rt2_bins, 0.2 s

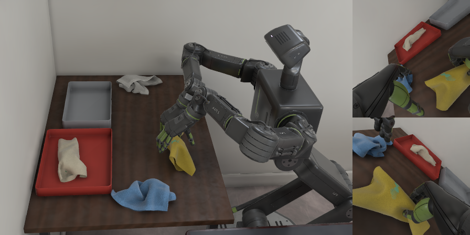R 436 -40 863, -12 3 -99, 99 11 -11, 19, tips 17 24 126, 21 60 127, 3 56 126, -12 52 123, -28 51 109. L 443 125 951, -10 -1 -100, -100 0 10, 96, tips 15 10 124, 21 -103 125, 4 -104 125, -13 -105 122, -27 -100 105. Base. Camera 640 1392 1935, -12 -82 -56, -99 11 6

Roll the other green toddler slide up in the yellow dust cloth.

0 129 128 127 127 147 128 243 128 128 128 128 128 128 128 128 128 128 128 128 128 128 128 128 128 128 128 128 128 1 128 128 128 128 128 128 128 128 128 128 128 128 128 128 128 128 128 128
